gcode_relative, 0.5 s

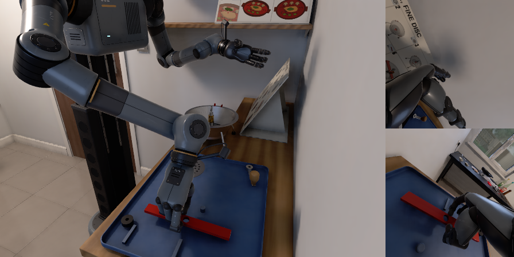R 582 -329 26, -1 0 -100, 12 -99 0, 10, tips 17 28 107, 25 63 109, 6 45 64, -14 43 57. L 552 179 354, 58 -79 17, -77 -48 42, 96, tips 17 13 122, 29 -106 123, 6 -107 125, -18 -107 121. Base. Camera 810 -637 467, -47 76 -45, 85 52 -1

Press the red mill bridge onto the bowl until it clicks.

T1 G91 G1 X-15.8 Y50.4 Z29.5 A0.5 B0.0 C11.5 S0.0
